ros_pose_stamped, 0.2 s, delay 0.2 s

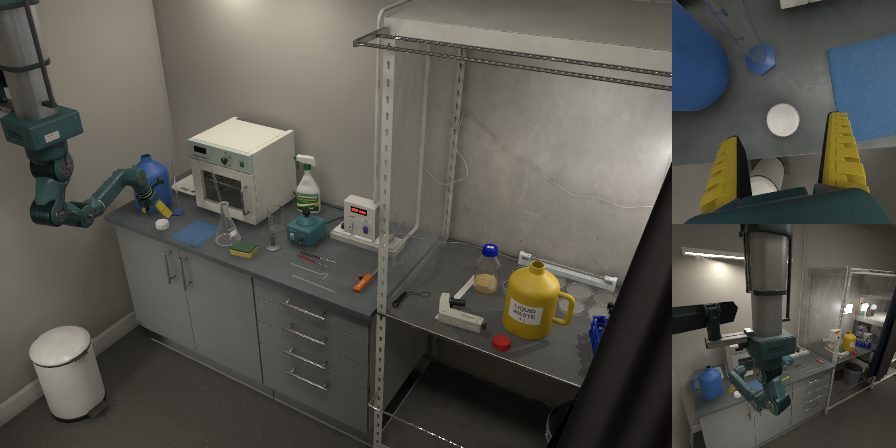R 63 -444 72, 5 -37 -93, -99 -14 0, 92. Base. Camera -1813 1051 1369, 47 -72 -51, -84 -54 -1
pose: {position: {x: 0.0626, y: -0.4441, z: 0.0719}, orientation: {x: 0.740, y: -0.645, z: 0.144, w: 0.126}}
gripper: {position: 0.0920}
base: {forward: 0.0000, left: 0.0000, turn_left: 0.000}

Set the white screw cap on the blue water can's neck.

pose: {position: {x: 0.0657, y: -0.4514, z: 0.0477}, orientation: {x: 0.742, y: -0.642, z: 0.145, w: 0.126}}
gripper: {position: 0.0751}
base: {forward: -0.0003, left: 0.0000, turn_left: 0.000}
